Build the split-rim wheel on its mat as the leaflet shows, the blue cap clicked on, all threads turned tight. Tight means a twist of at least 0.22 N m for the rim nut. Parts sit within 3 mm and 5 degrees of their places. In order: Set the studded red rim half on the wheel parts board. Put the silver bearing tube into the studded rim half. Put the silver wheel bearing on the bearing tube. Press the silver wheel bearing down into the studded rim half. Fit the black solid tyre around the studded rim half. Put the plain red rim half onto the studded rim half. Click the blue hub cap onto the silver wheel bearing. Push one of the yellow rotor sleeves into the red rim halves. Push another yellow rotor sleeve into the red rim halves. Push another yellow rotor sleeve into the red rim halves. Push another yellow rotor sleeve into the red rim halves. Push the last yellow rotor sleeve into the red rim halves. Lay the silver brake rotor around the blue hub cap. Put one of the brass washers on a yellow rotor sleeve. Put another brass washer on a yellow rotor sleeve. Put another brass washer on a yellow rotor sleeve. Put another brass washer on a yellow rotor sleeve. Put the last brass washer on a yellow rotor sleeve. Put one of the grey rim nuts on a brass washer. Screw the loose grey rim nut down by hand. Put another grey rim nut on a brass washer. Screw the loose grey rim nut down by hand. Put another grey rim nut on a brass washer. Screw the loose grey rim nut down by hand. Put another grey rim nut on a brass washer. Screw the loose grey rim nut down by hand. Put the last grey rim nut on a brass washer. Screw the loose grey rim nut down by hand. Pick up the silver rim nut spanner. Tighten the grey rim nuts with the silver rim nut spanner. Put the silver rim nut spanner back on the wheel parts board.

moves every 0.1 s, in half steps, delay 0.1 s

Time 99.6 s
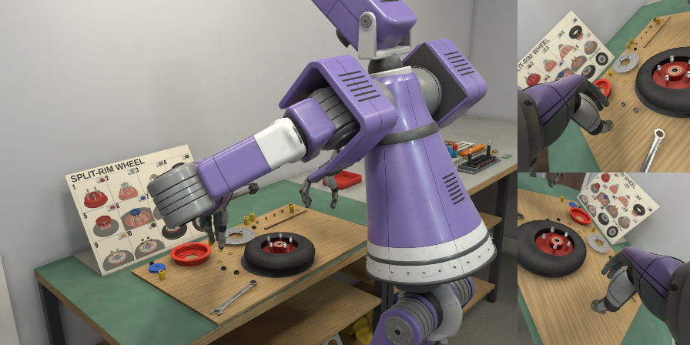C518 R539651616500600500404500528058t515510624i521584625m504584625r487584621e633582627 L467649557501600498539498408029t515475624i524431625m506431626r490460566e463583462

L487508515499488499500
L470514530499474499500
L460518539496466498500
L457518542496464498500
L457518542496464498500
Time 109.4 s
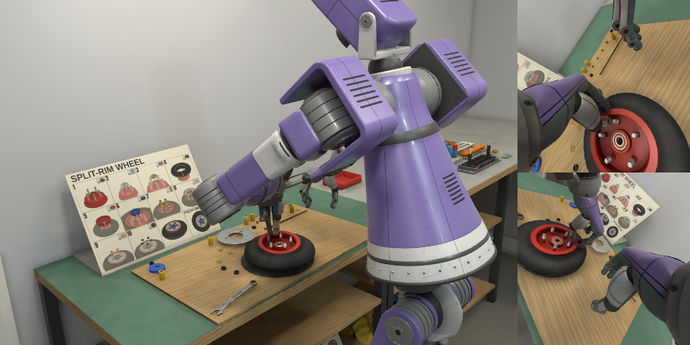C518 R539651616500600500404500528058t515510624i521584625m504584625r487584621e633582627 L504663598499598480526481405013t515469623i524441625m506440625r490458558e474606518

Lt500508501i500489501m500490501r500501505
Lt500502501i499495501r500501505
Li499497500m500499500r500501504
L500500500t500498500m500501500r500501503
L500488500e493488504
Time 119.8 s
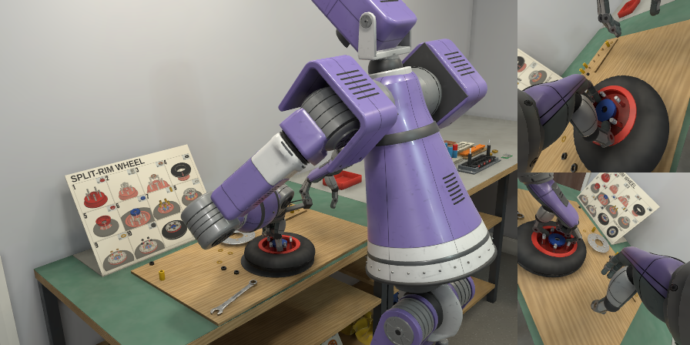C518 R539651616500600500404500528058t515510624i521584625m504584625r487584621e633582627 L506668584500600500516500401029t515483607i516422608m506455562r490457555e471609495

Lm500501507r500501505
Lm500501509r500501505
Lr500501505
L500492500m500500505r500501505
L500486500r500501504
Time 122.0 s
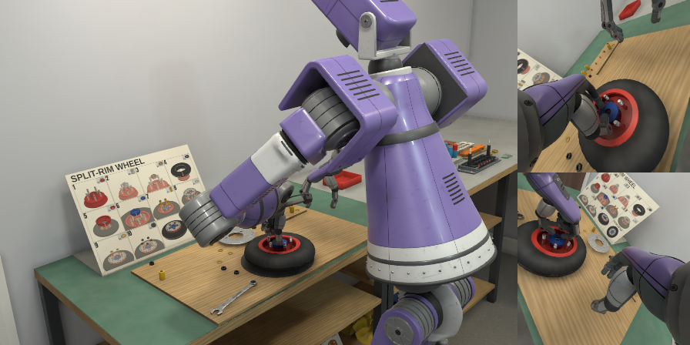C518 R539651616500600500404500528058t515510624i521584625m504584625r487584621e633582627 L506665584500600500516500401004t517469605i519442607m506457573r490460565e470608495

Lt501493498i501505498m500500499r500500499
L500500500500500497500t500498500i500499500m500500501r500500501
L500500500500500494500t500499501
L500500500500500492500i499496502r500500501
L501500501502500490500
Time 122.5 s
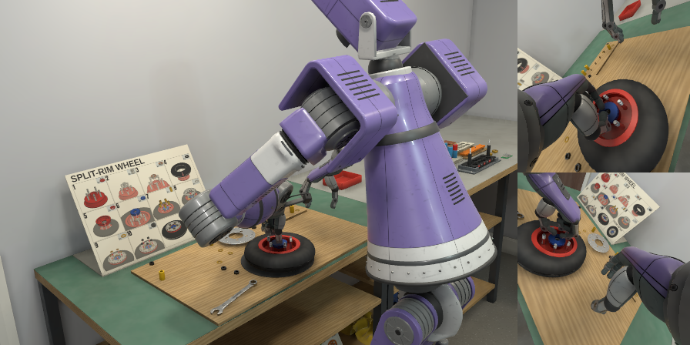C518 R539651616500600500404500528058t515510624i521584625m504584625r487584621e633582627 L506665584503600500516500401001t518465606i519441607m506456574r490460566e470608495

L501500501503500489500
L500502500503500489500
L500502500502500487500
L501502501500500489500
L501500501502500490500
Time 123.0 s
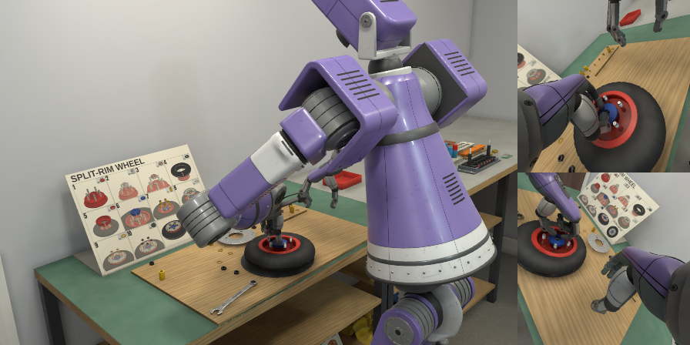C518 R539651616500600500404500528058t515510624i521584625m504584625r487584621e633582627 L506665585513599502516500401002t517466607i518441608m506456575r490460566e469607493

L501500501503500489500
L500500500502500487500
L500502500500500489500e493490498
L500506500500500492500
L503512500
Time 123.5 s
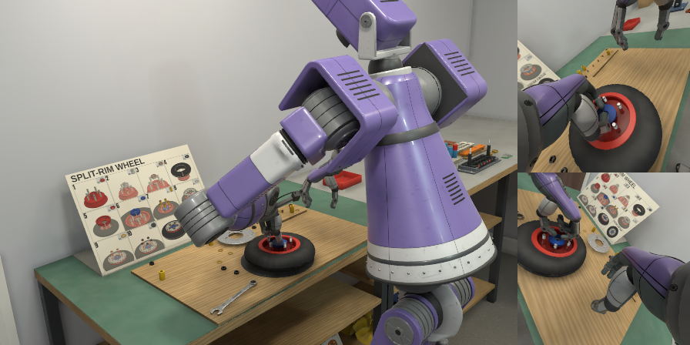C518 R539651616500600500404500528058t515510624i521584625m504584625r487584621e633582627 L507665585523597503516500401002t517466607i518441608m506456575r490460566e468605492

L501518499
L500520500
L499524499
L500530497
L500532497
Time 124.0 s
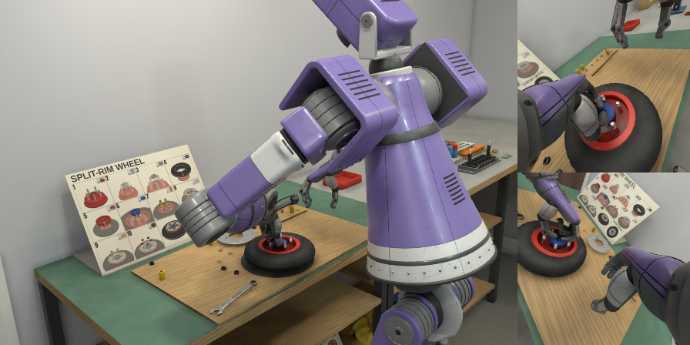C518 R540651616500600500404500528058t515510624i521584625m504584625r487584621e633582627 L507668585524597505515501401001t518465605i519442606m506456575r490460566e469606491

Lt499502503i499498502
hold
L500530494t498503505i499497504
Lt498504505i499496504
L500520494t498504506i499496505
L500502494i499495505
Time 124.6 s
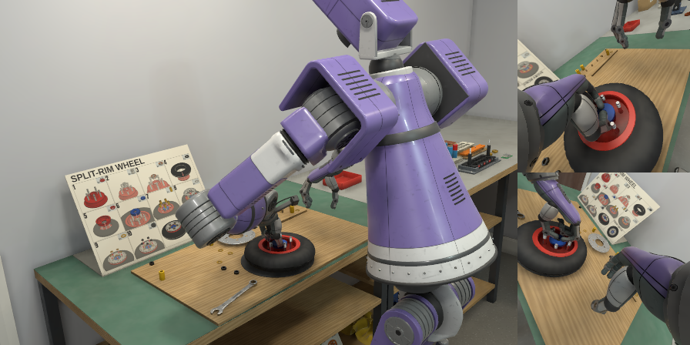C518 R540651616500600500404500528058t515510624i521584625m504584625r487584621e633582627 L507668585524597505515501401000t518464604i519442605m506456575r490460566e469606492

L497480497t497505506i498495505
L491458502t498506505i499495504
L470456517501504504500t500502501i500500499
L441484533500506508500t501498498i501502498
L417510546497508511500t501497496i500503497e481468539
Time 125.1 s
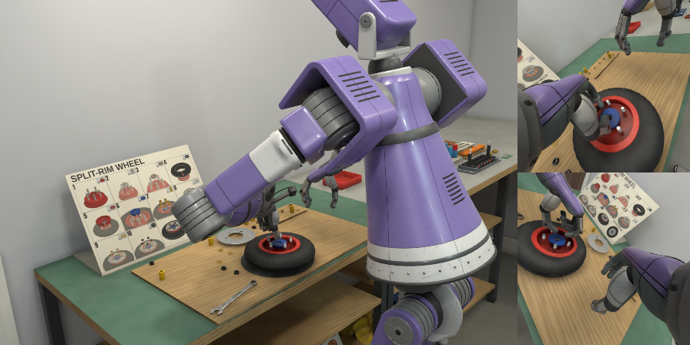C518 R540651616500600500404500528058t515510624i521584625m504584625r487584621e633582627 L503661587522598504514500401006t516468610i518438610m506456575r490460566e466602494

L413518550498510513500e484470545
L410518550501510513500i500501499
L409520549500508511500
L409520549498508513500
L409522549499508514500
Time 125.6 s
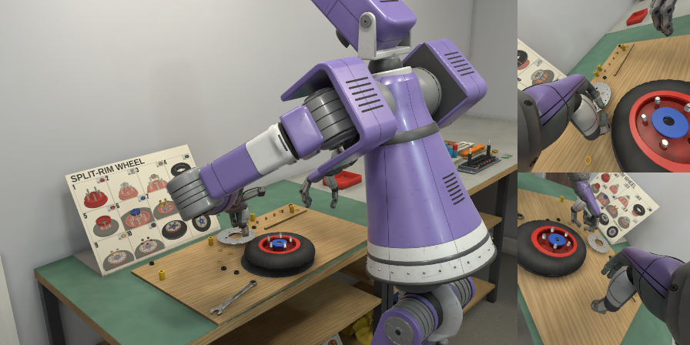C518 R539651616500600500404500528058t515510624i521584625m504584625r487584621e633582627 L479666600512599500506500400002t517465606i518440608m506456575r490460566e463596507

L415520546501508513500
L419518542501508513500
L432516536501506510500
L451514526500504508500
L470508517500504506500
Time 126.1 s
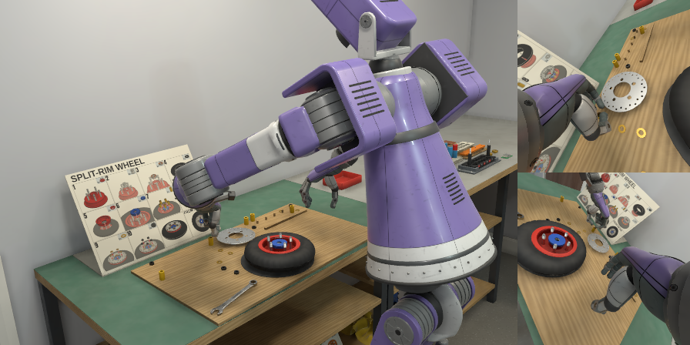C518 R539651616500600500404500528058t515510624i521584625m504584625r487584621e633582627 L458670611502600500499500400002t517465606i518440608m506456575r490460566e467595520

L486504508
hold
hold
hold
Lt500507500i499494500
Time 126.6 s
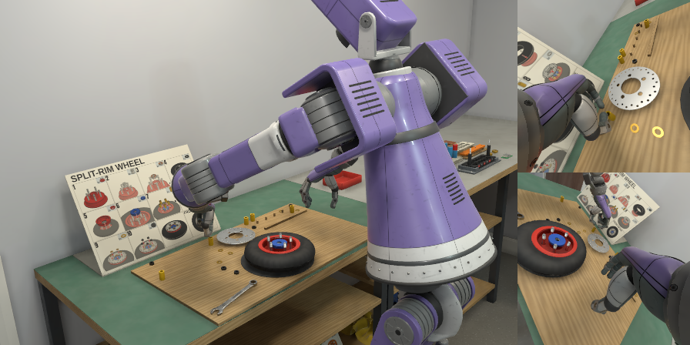C518 R539651616500600500404500528058t515510624i521584625m504584625r487584621e633582627 L455671613500600500498500400002t517466606i518440608m506456575r490460566e468596522

Lt500508501i499493500
Lt500507500
Lt500503500
L500506500
L500518500
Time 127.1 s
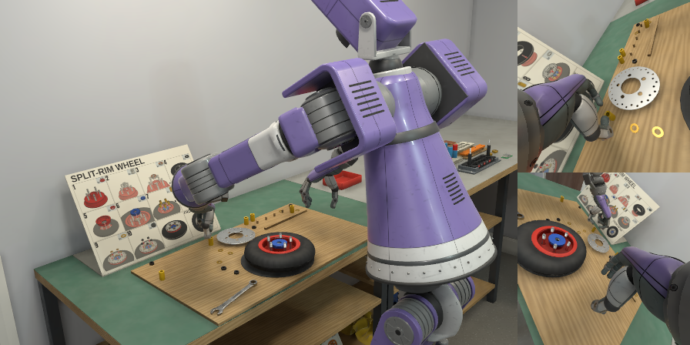C518 R539651616500600500404500528058t515510624i521584625m504584625r487584621e633582627 L455671613500600500498500400013t517473606i517433608m506456575r490460566e469596522

L501524499
L501524499
L499516499
L500508500
hold
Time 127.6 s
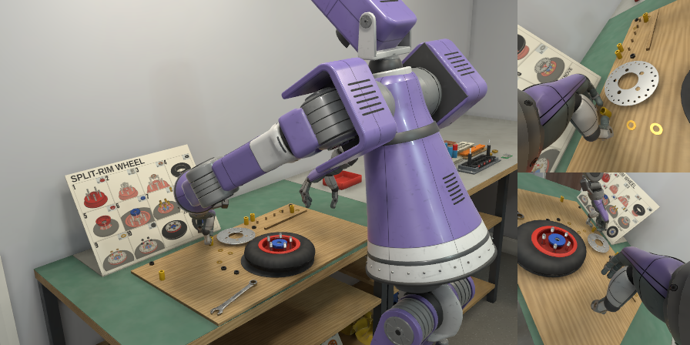C518 R539651616500600500404500528058t515510624i521584625m504584625r487584621e633582627 L455676612500600500498500400014t517473606i517433608m506456575r490460566e471598523

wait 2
Lt500495500i500505500
hold
Li501505500
Li501505500
Lt500499500i500505500
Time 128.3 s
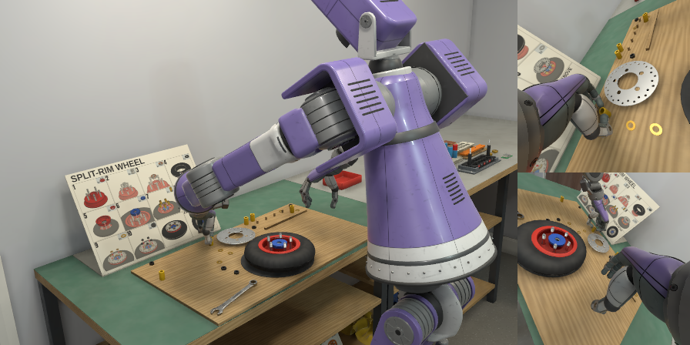C518 R539651616500600500404500528058t515510624i521584625m504584625r487584621e633582627 L456676613500600500498500400006t517469606i518438608m506456575r490460566e471598523

Lt500498500i500504500
Lt500501500i500501499
Lt501498499i501503498m500500499r500500499
Lt501495497i501506496m500500497r500500497
Lt501493497i501507497
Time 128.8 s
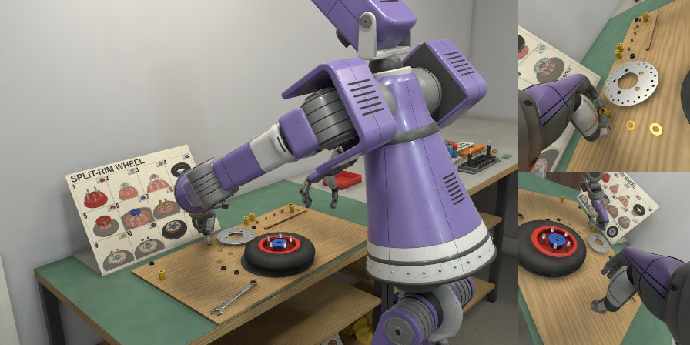C518 R539651616500600500404500528058t515510624i521584625m504584625r487584621e633582627 L456676612500600500498500400004t517468606i518441608m506456574r490460566e471598523

L500492500m500500497r500500497
L500476500t500493497i501508496m500500497r500500497e485480492
L513464493500504500500m500500497
L536462480500512500500m500500497r500500497
L561466466500522500500i502509496m500500497r500499497
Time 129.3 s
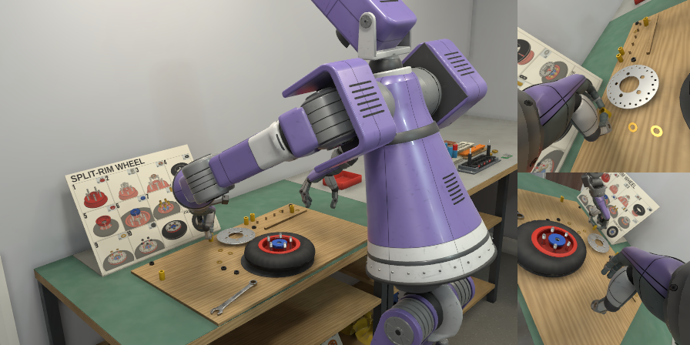C518 R539651616500600500404500528058t515510624i521584625m504584625r487584621e633582627 L458671612500600500496500400003t518467606i518441608m506456569r490460561e466594519

L577472456500526500500
L587476452500530500500m500500497r500499497
L590478453499530499500
L592478453499530499500m500500497r500499498e486486467
L590478453499530499500
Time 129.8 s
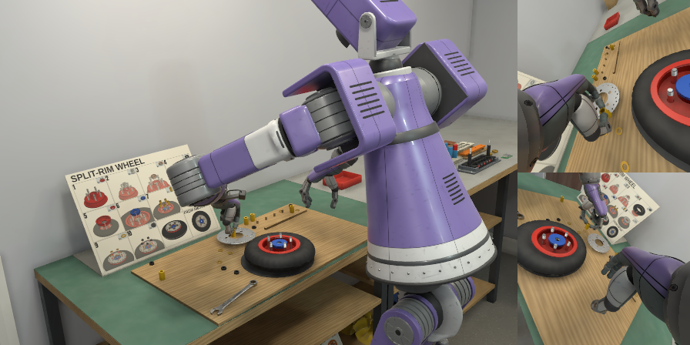C518 R539651616500600500404500528058t515510624i521584625m504584625r487584621e633582627 L479663600499600500471500404002t517467606i519442608m506456565r490459557e461591507

L584478455499530499500
L577480459499528499500m500499499r500499499
L559486470500522497500
L539494477499514499500
L522500488499506499500
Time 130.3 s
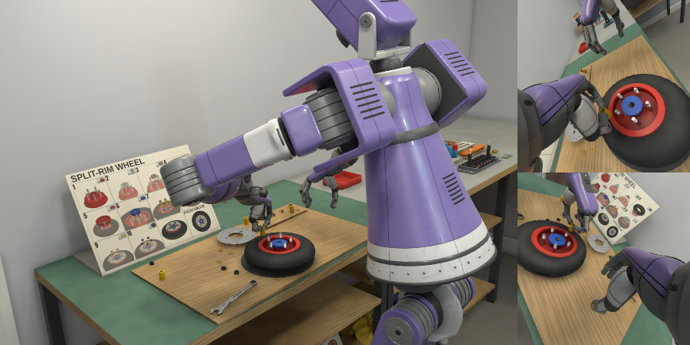C518 R540651616500600500404500528058t515510624i521584625m504584625r487584621e633582627 L498659590500600500450500413003t517467606i519442608m506455563r490457555e460590503

hold
hold
hold
L500504503
L500508503
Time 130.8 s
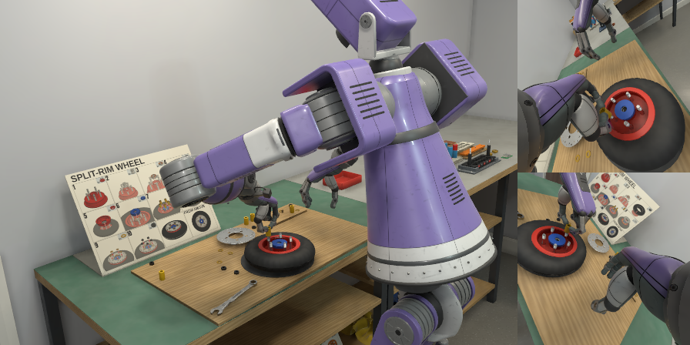C518 R539651616500600500404500528058t515510624i521584625m504584625r487584621e633582627 L499659589500600500449500414003t517467606i519442608m506455563r490457555e460591503

L501514501
L500520500
L500526500
L500528500
L500528500
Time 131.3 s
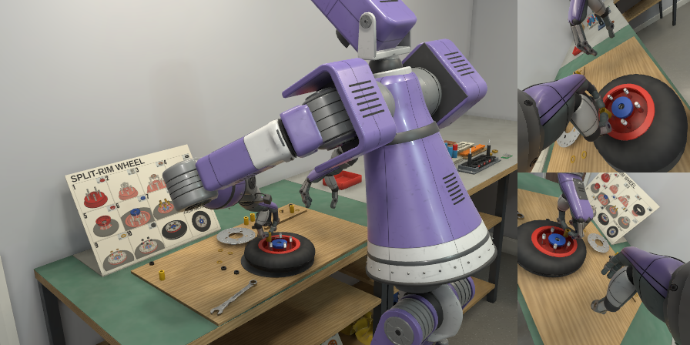C518 R539651616500600500404500528058t515510624i521584625m504584625r487584621e633582627 L499665589500600500449500414003t517467606i519442608m506455563r490457555e462593503

L500524500
L501514501
hold
hold
hold
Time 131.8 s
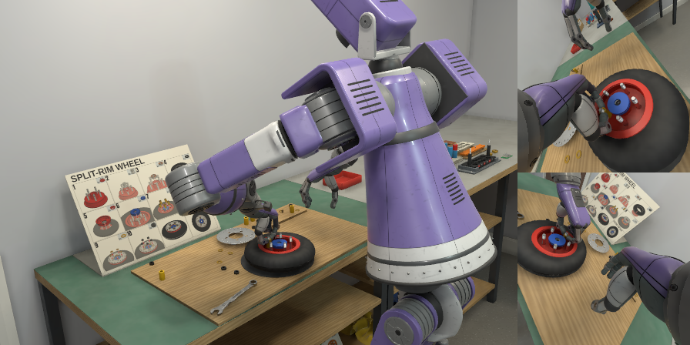C518 R539651616500600500404500528058t515510624i521584625m504584625r487584621e633582627 L500668589500600500449500414003t517467606i519442608m506455563r490457555e462595504

Lt500497499i500504498
Lt500500499i500501500
Lt500501500i500499500
Lt500502500i500498500
Lt500502500i500497500
Lt500503500i500497500
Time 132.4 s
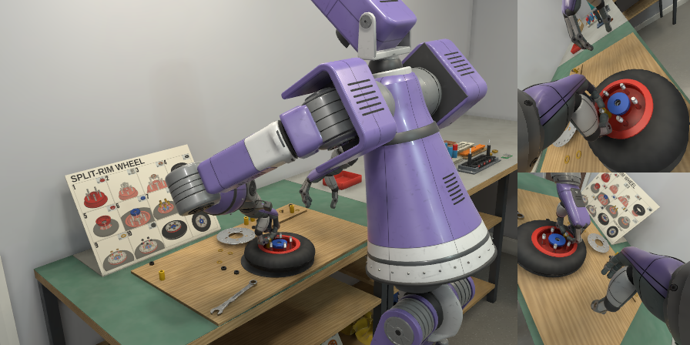C518 R539651616500600500404500528058t515510624i521584625m504584625r487584621e633582627 L500668589500600500449500414006t517469607i519440609m506455563r490457555e462595504

Lt500507501i499493500m500501504r500502504
Lt500507500i499494499m500501506r500501505
Lt500503500i499496499m500500507r500501505
Lt500499499m500500506r500501506
L499490499t500497500m500500505r500501505
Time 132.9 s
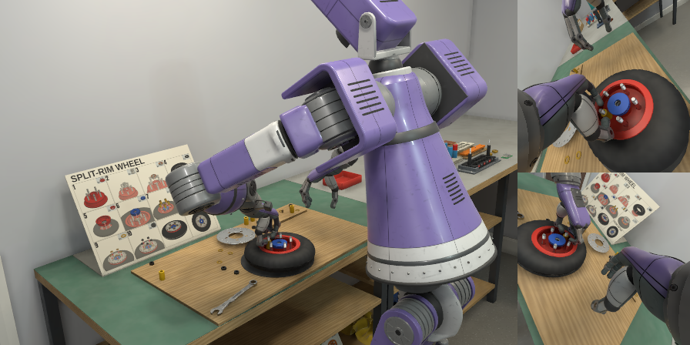C518 R539651616500600500404500528058t515510624i521584625m504584625r487584621e633582627 L500668589500600500449500414016t517476607i518433608m506456569r490458560e462595504

L499472499t500498500m500500504r500501504
L486462497r500500502
L466464490500498500500m500500501e485470481
L441482478500494500500r500500501e484470468
L415500470500492500500
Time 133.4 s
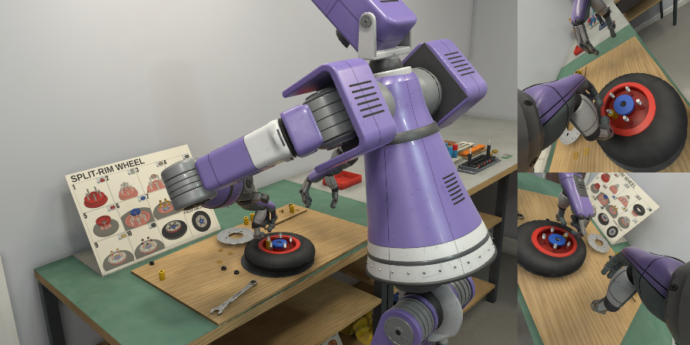C518 R540651616500600500404500528058t515510624i521584625m504584625r487584621e633582627 L495661588500600500450500413013t517473607i518433608m506456574r490459565e459589500

L401516464500490500500
L398516463500490500500
L400516462500488500500
L401516464500488500500
L398518463500490500500
